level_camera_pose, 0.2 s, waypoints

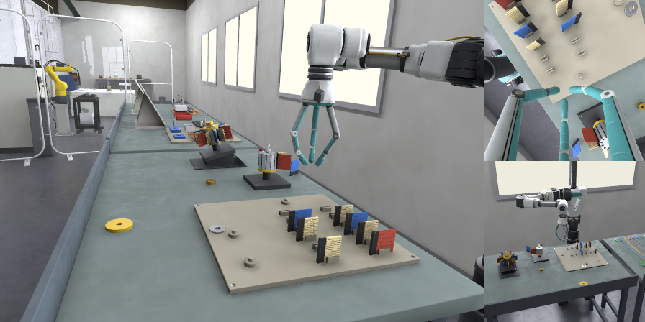R 189 208 824, 0 100 0, -75 -1 66, 22, tips 0 -17 199, 15 9 199, -15 9 199. Base. Camera 1179, 1 25 97, 100 -4 0
R547552456500600500425499566022t500500500i500500500m500500500 B500500500

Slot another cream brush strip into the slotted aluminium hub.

R556554437500600501451499587022
